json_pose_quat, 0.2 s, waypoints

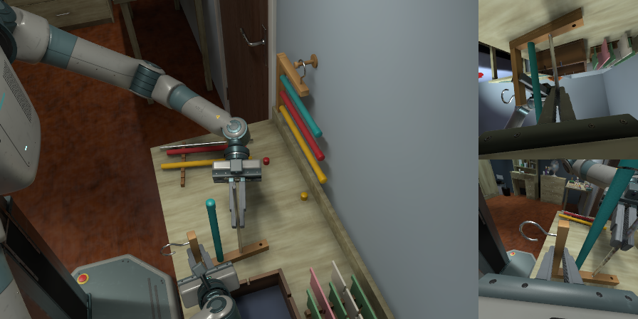R 410 -193 113, -9 89 -45, 100 10 0, 19. L 529 -175 167, -25 -92 -31, 96 -27 0, 9. Base. Camera 428 -739 1029, 14 66 -74, 96 -27 -6
{"right": {"position": [0.410, -0.193, 0.113], "rotation": [0.390, -0.571, -0.631, -0.352], "gripper": 0.019}, "left": {"position": [0.529, -0.175, 0.167], "rotation": [0.357, 0.642, 0.490, -0.469], "gripper": 0.009}, "base": [0.000, 0.000, 0.000]}

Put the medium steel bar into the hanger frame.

{"right": {"position": [0.410, -0.193, 0.112], "rotation": [0.390, -0.570, -0.632, -0.352], "gripper": 0.000}, "left": {"position": [0.530, -0.176, 0.164], "rotation": [0.323, 0.679, 0.440, -0.491], "gripper": 0.000}}
